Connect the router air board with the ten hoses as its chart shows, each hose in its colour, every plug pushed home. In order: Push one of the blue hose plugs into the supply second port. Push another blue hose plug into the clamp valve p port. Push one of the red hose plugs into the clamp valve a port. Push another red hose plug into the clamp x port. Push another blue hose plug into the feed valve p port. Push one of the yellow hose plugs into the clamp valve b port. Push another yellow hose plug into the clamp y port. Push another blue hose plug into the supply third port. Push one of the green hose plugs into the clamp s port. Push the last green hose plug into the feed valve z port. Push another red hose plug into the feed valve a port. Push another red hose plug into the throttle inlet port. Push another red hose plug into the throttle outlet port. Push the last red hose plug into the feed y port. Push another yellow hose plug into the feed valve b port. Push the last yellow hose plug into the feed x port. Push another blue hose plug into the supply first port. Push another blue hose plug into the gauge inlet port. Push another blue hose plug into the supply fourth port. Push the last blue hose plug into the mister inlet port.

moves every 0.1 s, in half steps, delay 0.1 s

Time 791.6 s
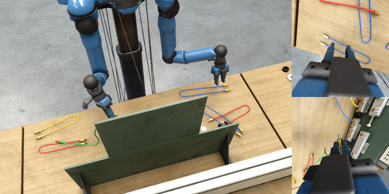C555 R442802430537585462557447438016e415808511 L599837509510597477409500459038e522809544

R583444492536558439500
R574452492537552443500
R547470493523532465500
hold
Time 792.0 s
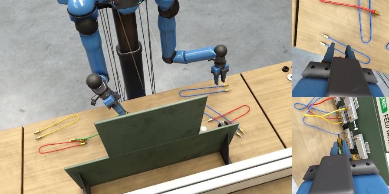C555 R459791428556574463503454411016e417807502 L599837509510597477409500459038e522809544

hold
hold
hold
hold
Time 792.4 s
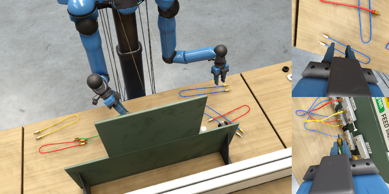C555 R459791428557574463502454411016e417807502 L599837509510597477409500459038e522809544

hold
hold
hold
R498500501
R513498507510514494500
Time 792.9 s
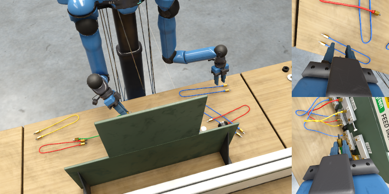C555 R459791428557574463502454411016e417807502 L599837509510597477409500459038e522809544

R541496517527540484500
R560502515537558483500
R566514507538566487500
R566520498537570491500
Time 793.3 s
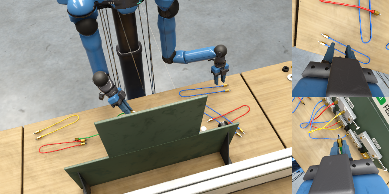C555 R468792430552576461468475409016e421807502 L599836509511597477409500459038e522809544

R566522494533572492500
R562524491529572491500
R560528493527570490500
R552544491524562496500
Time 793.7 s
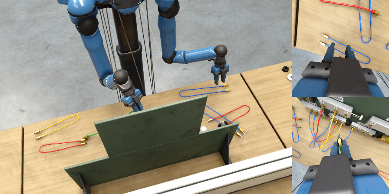C555 R481796429536583457428495431016e428806499 L600837509510597477409500459038e522809544

R542568488524550504500
R534586482524538510500
R527592474524528512500
R525576459518518511500
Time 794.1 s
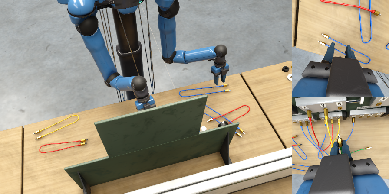C555 R491811426517591462407503464016e436803496 L599837509510597477409500459038e522809544

R523550442511510507500
R519526435505504503500
R516512438
R510504453
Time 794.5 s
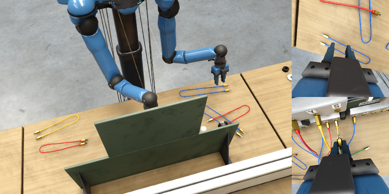C555 R497823415507595470403499474016e443798487 L599837509510597477409500459038e522809544

R505500472499500498500
R501500488
R499500496
R500498498
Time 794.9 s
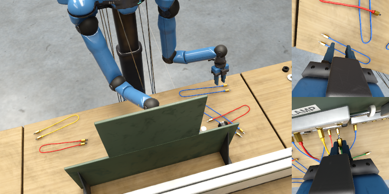C555 R498824408508595470403500474016e445796483 L599837509510597477409500459038e522809544

R500498498
hold
hold
hold
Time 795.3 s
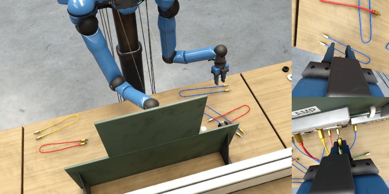C555 R498824407508595470403500474016e445796482 L599837509510597477409500459038e522809544

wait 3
R496498493
R494498484
R495498480
R499498481
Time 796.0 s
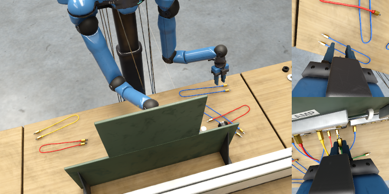C555 R497824405508595470403500474016e445795481 L599837509510597477409500459038e522809544

R501498482
R502498484
R504496483
R505498481498500500500
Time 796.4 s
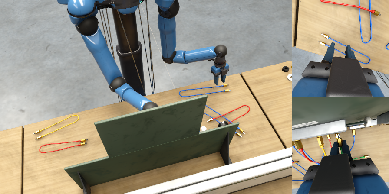C555 R498824401508595470403500474016e446793478 L599837509510597477409500459038e522809544

R504498485
hold
hold
hold
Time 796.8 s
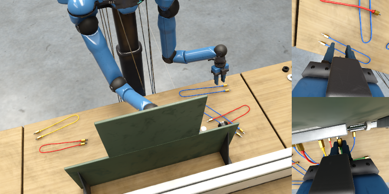C555 R498824400508595470403500474016e447792477 L599837509510597476409500459038e522809544

R503498488496500499500
R505496481
R506494477494500499500
R507494473
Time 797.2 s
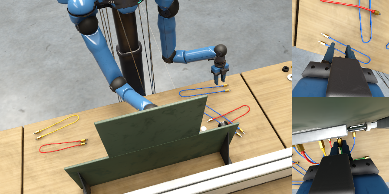C555 R498824399508595471404500474016e447792477 L599836510511597476409500459038e522809544

R507494471
R507496473
hold
hold
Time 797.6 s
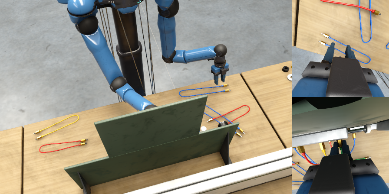C555 R499824398508595470404500474016e448791475 L599836510511597476409500459038e522809544

R503498486496502499500
R501500494498502500500
R501500496498500500500
hold
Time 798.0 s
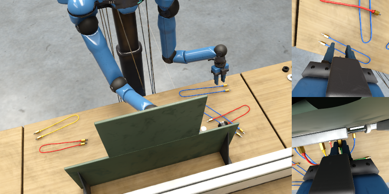C555 R499824398507595470403500474016e448791476 L599837509510597476409500459038e522809544

hold
hold
R500500500
R499500506500500500500
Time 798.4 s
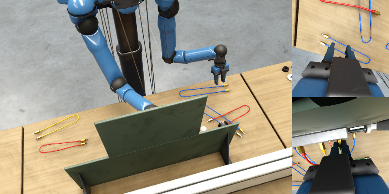C555 R499824398508595470403500474016e448791476 L599837509510597476409500459038e522809544

R498500508502500500500
hold
hold
R500500502
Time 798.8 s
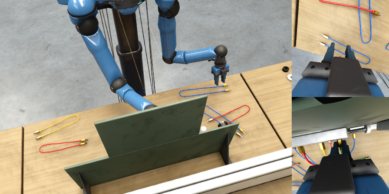C555 R499824398508595470403500474016e447792476 L600837509510597477409500459038e522809544

R500500498502500500511
hold
R500500498
hold
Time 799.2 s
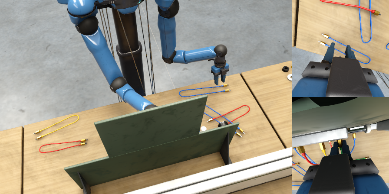C555 R499824398508595470403500474017e447791476 L599837509510597476409500459038e522809544

hold
R500500500
R500498502
R499490506
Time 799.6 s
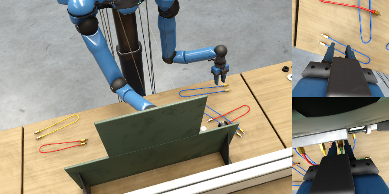C555 R499824398508595470403500474027e448791476 L599837509510597477409500459038e522809544

R497482512
R494470525
R487462542
R479466565500504500500
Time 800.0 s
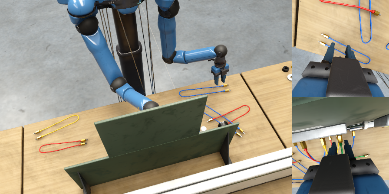C555 R498819402508595470403500474027e447792477 L599837509510597477409500459038e522809544

R469480581500510498511
R456492573499530496500
R444502558498550493500
R434510539499568489500
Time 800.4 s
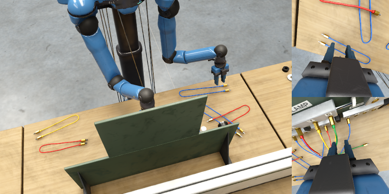C555 R490815417506595468401502490027e442798487 L599837509510597476409500459038e522809544

R430514525497578487500
R427516520493582486500
R428520523491582487500
R434538522496574493500
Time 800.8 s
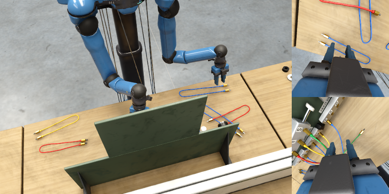C555 R475818423495593464412514546038e434804496 L599837509510597477409500459038e522809544

R441560522503564497500
R447584522510556502500
R451600521515550508500
R456604520515548512500
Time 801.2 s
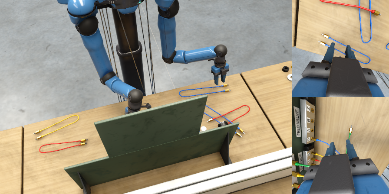C555 R461836429478595476448510585038e427807503 L599837509510597476409500459038e522809544

R460598519513544514500
R472570513508530510500
R481540510505518505500
R490518506501510502500
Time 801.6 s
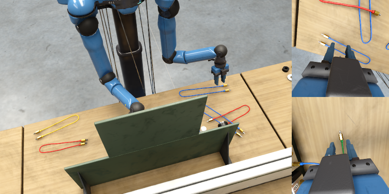C555 R454852431467594489468500595038e427806502 L599837509510597477409500459038e522809544

R498506501
R500502500
R500500500
hold
hold
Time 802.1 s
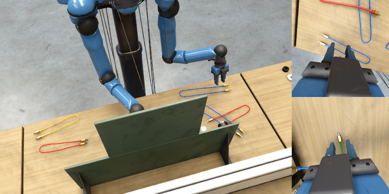C555 R453853432466593490471500596038e426806502 L599837509510597477409500459038e522809544

R496510499500498500492
R493522496
R491532494500496500500
R489540493500494500500
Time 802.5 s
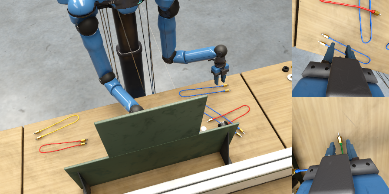C555 R452857431466593489470500595037e426807502 L599837509510597477409500459038e522809544

R493540496
R496534499
R500522500
R500512500
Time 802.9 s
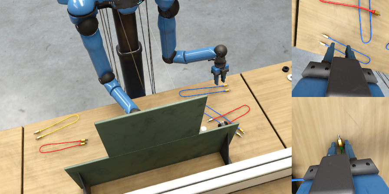C555 R451865431466593489468500595030e425807503 L599837509510597477409500459038e522809544

hold
hold
R500502500500500500471
hold
hold
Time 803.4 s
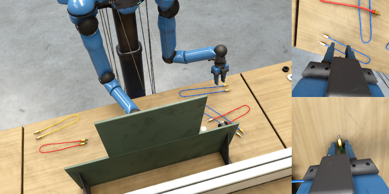C555 R451866431466593489468500595030e425807503 L599837509510597476409500459038e522809544

hold
hold
hold
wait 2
R500490500
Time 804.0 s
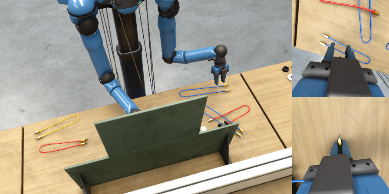C555 R451866430466593488468500595016e426807503 L599837509510597477409500459038e522809544

R500476500502498500500
R499456496502488499500
R498442491503476497500
R495436486508454494500
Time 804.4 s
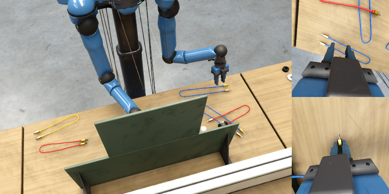C555 R451860430467594488464499593016e425807503 L599837509510597477409500459038e522809544

R494436482508436492500
R493438478506426491500
R494442476504422493500
R493452471501422496500
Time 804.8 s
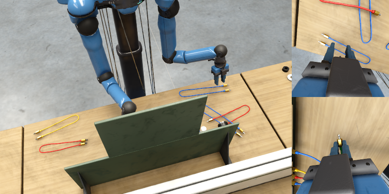C555 R450846426480596481427498569016e423807505 L599837509510597476409500459038e522809544

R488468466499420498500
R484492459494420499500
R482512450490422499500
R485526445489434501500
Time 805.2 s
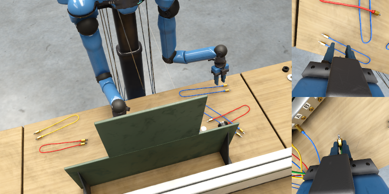C555 R448839419497596473401501515016e420808505 L600837509510597476409500459038e522809544

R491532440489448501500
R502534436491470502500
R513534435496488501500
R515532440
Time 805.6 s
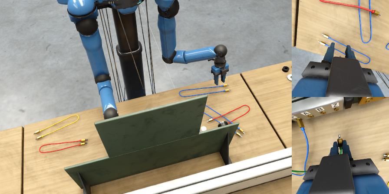C555 R446846405508594467403500476018e420807500 L599837509510597476409500459038e522809544

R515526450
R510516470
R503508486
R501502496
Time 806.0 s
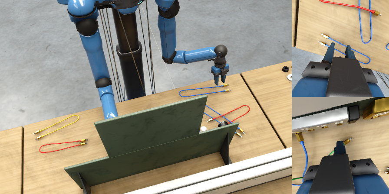C555 R449852395508594467403500475000e422804491 L600837509510597477409500459038e522809544

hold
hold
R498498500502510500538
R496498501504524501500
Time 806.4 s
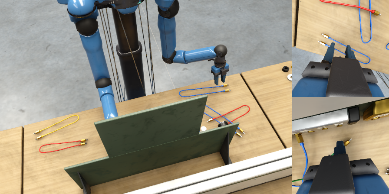C555 R449852394508594467403500475000e422804490 L599837509510597476409500459038e522809544

R491500502504544501500
R489502503504560499500
R487502503502570500500
R486502505500574502500
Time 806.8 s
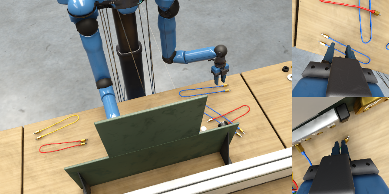C555 R447852394498595468400500506016e424803489 L599837509510597477409500459038e522809544

R486504505497572503500
R487504503495566503500
R491502502493550502500
R493500502496530501500
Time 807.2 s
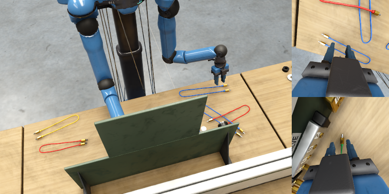C555 R444853395480594473417499556038e427802486 L599837509510597477409500459038e522809544

R498498501498514501500
R498498500500506500500
R500500500500502500500
hold
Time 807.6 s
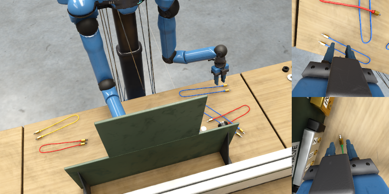C555 R443853395476593474427500568038e428801485 L599837509510597477409500459038e522809544

hold
hold
R500510502500500500491
R499522504
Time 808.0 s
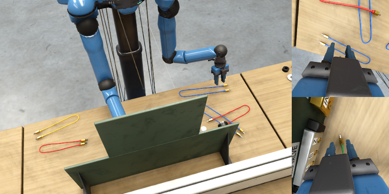C555 R443853395475593474427500568038e428801485 L599837509510597477409500459038e522809544

R501534504
R501540502
R502540500
R502534500
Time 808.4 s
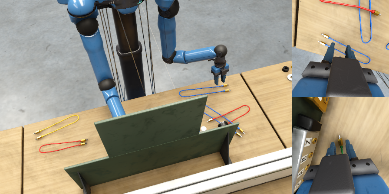C555 R443860396475593474427500568029e428801485 L599837509510597477409500459038e522809544

R500522500
R500510502
R500504502
hold
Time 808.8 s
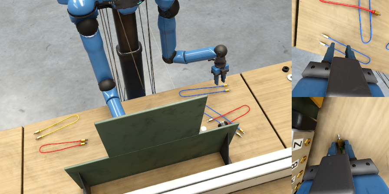C555 R444866396475593474427500568029e428801485 L599837509510597477409500459038e522809544

hold
R500502500502500500471
hold
hold
